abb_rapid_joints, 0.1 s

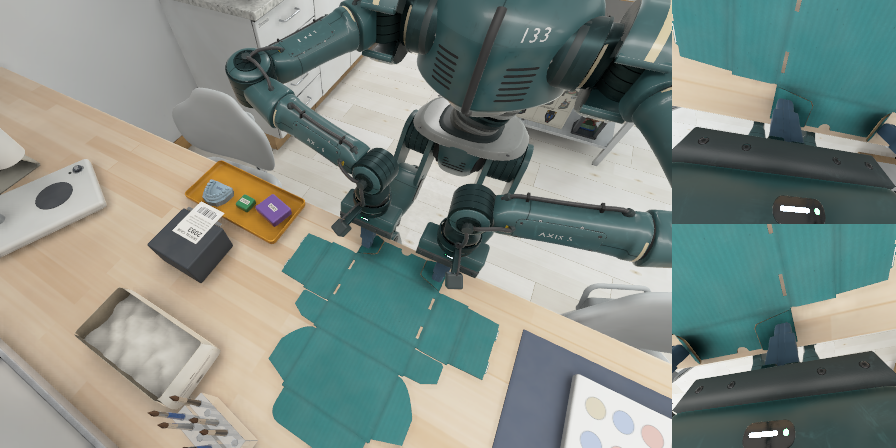R joints 85 31 -99 112 77 -80 83, 401 -80 33, 7 0 -100, 0 -100 0, 0. L joints 84 31 -98 111 77 -81 83, 403 83 33, 7 0 -100, 1 -100 0, 0. Torso joints 396. Base. Camera 730 66 646, -45 -31 -83, -50 86 -5
T_ROB_R: MoveAbsJ [84.6,30.7,-99.1,111.5,77.3,-80.1,82.8], vmax, fine, tool0;
T_ROB_R: g_MoveTo 0.0;
T_ROB_L: MoveAbsJ [84.1,31.0,-98.4,111.3,77.2,-80.8,82.8], vmax, fine, tool0;
T_ROB_L: g_MoveTo 0.0;
Set_torso [395.8];
Set_base [0.0,0.0,0.0];

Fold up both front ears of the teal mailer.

T_ROB_R: MoveAbsJ [90.3,32.3,-96.5,112.6,83.2,-83.2,80.6], vmax, fine, tool0;
T_ROB_R: g_MoveTo 0.3;
T_ROB_L: MoveAbsJ [88.6,33.1,-94.6,112.6,82.5,-84.7,80.8], vmax, fine, tool0;
Set_torso [393.5];
